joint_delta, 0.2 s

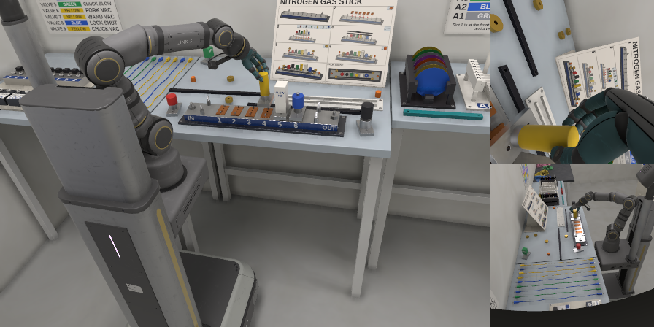R joints 17 -26 -24 125 -3 33 -53, 329 -260 1004, 2 -50 -87, 100 3 1, 24, tips 13 21 104, 18 57 105, 3 57 105. Torso joints 428. Base. Camera -701 -547 1509, 74 27 -62, 27 -96 -9

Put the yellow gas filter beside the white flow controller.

R510484477538495474484486t501515496i499490497m500496499 B500500500
